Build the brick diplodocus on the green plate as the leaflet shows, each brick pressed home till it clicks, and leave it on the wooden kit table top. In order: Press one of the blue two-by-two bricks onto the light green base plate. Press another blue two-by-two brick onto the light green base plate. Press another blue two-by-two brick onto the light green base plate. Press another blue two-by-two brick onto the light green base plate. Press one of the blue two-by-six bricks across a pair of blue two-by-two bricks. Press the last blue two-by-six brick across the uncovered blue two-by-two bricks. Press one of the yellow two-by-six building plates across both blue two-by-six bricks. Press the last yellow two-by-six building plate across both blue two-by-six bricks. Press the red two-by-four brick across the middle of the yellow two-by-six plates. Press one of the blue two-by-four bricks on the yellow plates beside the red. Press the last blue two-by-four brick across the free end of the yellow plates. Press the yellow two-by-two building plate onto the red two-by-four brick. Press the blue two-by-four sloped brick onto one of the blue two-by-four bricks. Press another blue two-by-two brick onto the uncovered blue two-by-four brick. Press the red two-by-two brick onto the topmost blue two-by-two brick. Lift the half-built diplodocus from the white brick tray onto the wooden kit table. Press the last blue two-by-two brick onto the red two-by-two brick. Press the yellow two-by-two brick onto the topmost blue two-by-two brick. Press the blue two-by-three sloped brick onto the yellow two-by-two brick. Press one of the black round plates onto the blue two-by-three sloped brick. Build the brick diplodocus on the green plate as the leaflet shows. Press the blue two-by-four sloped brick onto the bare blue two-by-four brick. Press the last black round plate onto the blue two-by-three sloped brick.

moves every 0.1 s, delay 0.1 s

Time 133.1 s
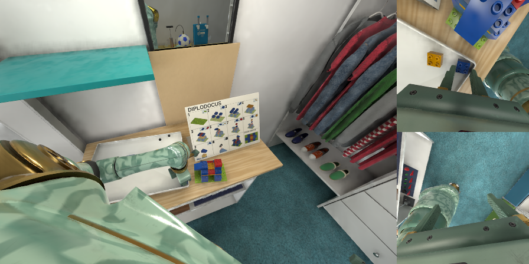C547 R598664232501600501586500448110e543614184 L481652313500600500548500412034e412598295 E531547

L500504500
L500505500
L500505500
L500504500
L500503500
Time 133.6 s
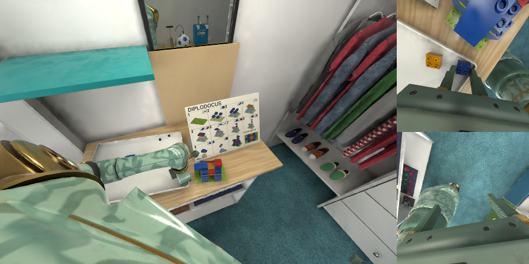C547 R598664232501600501586500448110e543614184 L481654313500600500548500412034e412599295 E531547

L500502500
hold
hold
L500499500500500500466
hold
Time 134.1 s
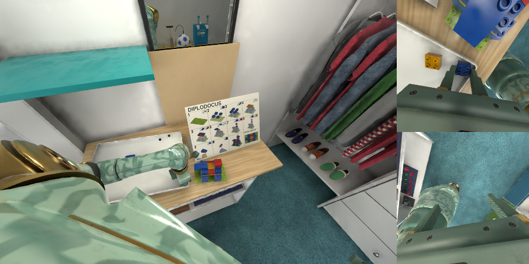C547 R598664232501600501586500448110e543614184 L481655314500600500548500412025e412599294 E531547

hold
hold
L500498500
L501488500
L502476500
L505463501500501500500e503493516
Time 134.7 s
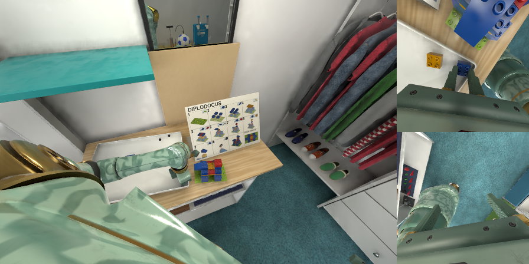C547 R598664232501600501586500448110e543614184 L482650314500600500548500412024e412598296 E531547

L509454502500503500500e508489525
L516451505500505500500e517486534
L524453508500507501500e526483540
L534461511499510501500e538485539
L542470513499512500500e544484537
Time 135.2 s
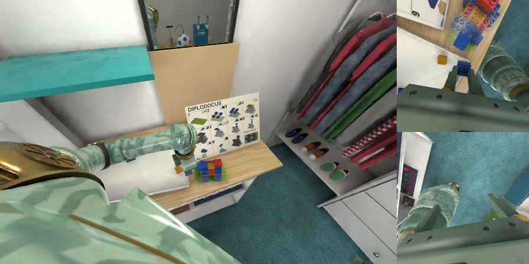C547 R598664232501600501586500448110e543614184 L490629316500600501540501409024e418592309 E531547

L548482515500514500500e547488530
L550490516500515499500e548490522
L550497516500515499500e548494513
L546501515500514499500e545500503
L535506511500510499500
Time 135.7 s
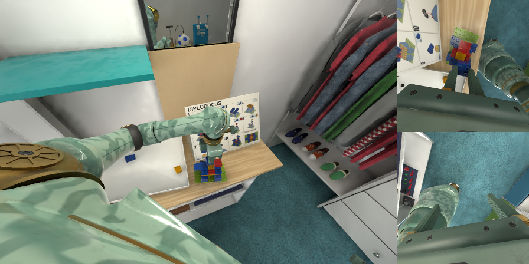C547 R598664232501600501586500448110e543614184 L516623325499600499514499401024e447586323 E531547

L523510507501506499500
L511510502501503499500
L503508500
L499505500
L499503500
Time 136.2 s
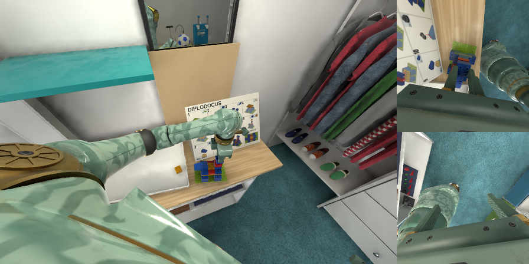C547 R598664232501600501586500448110e543614184 L523627327500600500508500400024e453589321 E531547

hold
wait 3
L499501500
hold
L499501500
L499502500
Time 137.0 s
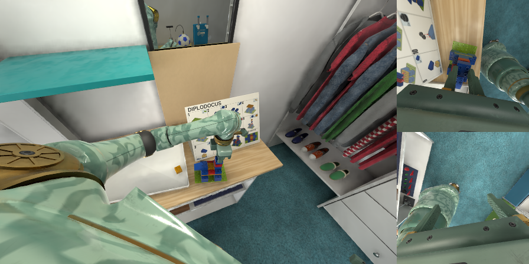C547 R598664232501600501586500448110e543614184 L522627327500600500508500400024e453590320 E531547

L500504500
L500507499
L500509499
L499509499
hold
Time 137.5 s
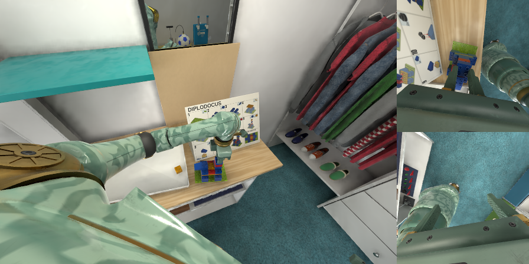C547 R598664232501600501586500448110e543614184 L523629328500600500508500400024e453591319 E531547

hold
L499502499
L499499499500500500510
L500498499500500500509
hold
hold
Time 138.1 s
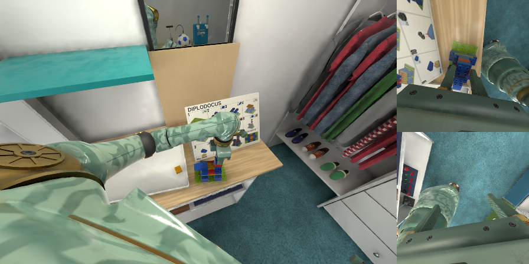C547 R598664232501600501586500448110e543614184 L522629327500600500508500400033e453590319 E531547

L498498500
L493493501500499500500e494498503
L484489501500496500500e486494506
L470494501500493500500e472495504
L459502502500490500500e459498498
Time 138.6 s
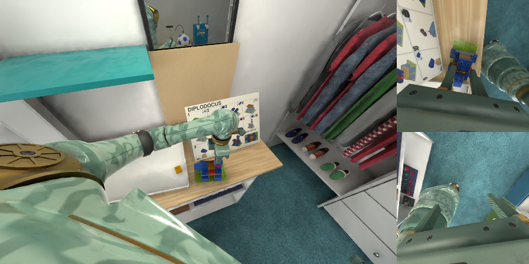C547 R597664232501600501586500448110e542614184 L519626327500600500510500401033e450589321 E531547

L452510502499488500500e453502491
L451514502499488501507e452503487
L452518502500488501500
L454521502500488500500
L455524502500489500500
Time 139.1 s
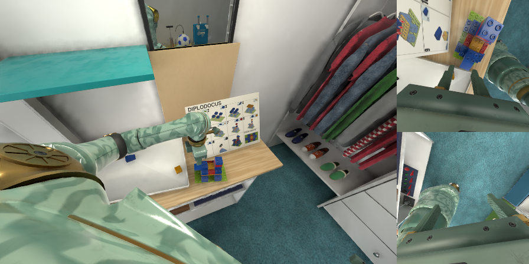C547 R598664232501600501586500448110e543614184 L494632328500600500532500405040e421590314 E531547

L457527502500490501500
L464531502500491501500
L472533501500493500500e479504477
L482529501500495500500
L491523500
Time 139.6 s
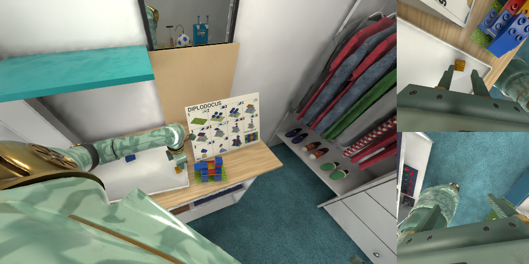C547 R598664232501600501586500448110e543614184 L475648329500600500547500412040e408590303 E531547

L497513500
hold
hold
hold
L500503501
L501506501
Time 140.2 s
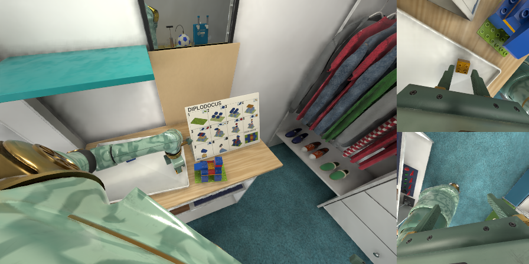C547 R598664232501600501586500448110e543614184 L474652329500600500548500412040e408591301 E531547

L501508500
L500509500
L499508500
L500505500
hold
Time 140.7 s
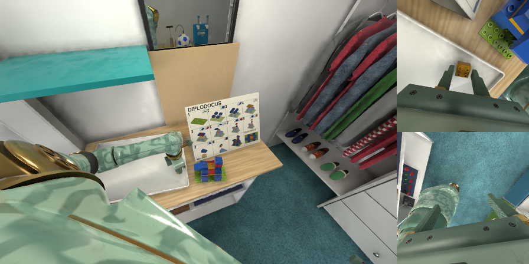C547 R598664232501600501586500448110e543614184 L474656330500600500548500412040e409593300 E531547

hold
L500500500500500500460
hold
hold
hold
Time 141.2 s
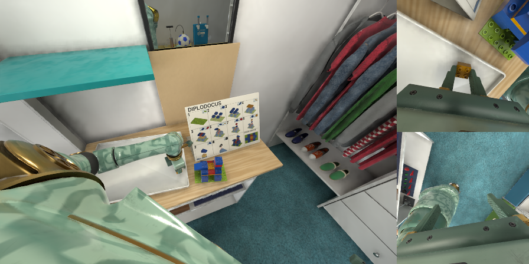C547 R598664232501600501586500448110e543614184 L474657330500600500548500412030e409593300 E531547

L500498499
L501488499
L503475499
L509462500500502500500
L516455500500504500500
L526455499500507500500e520494524
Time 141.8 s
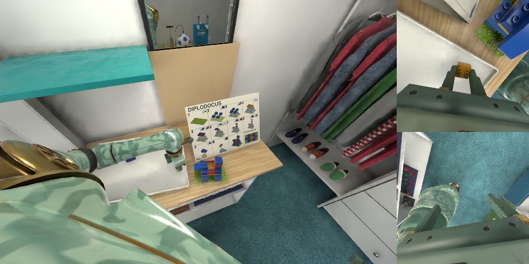C547 R598664232501600501586500448110e543614184 L476648329500600500547500412030e408590304 E531547

L535459498500509500500e531497526
L543466497500511500500e541498528
L548471497500512500500e547497527
L551477497499512500500e551497523
L552481498499513500500e553496518
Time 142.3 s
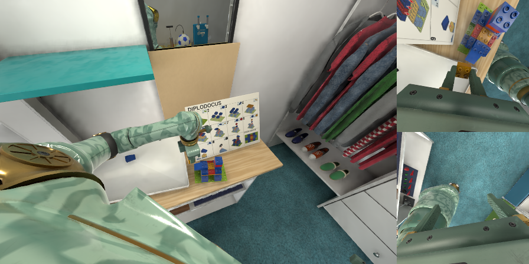C547 R598664232501600501586500448110e543614184 L497627328500600500530500404030e430587320 E531547

L552485497500513500500e553497513
L549489497501512499500
L538497497501509499500
L526503498500506499500
L512506499500503499500e510500499
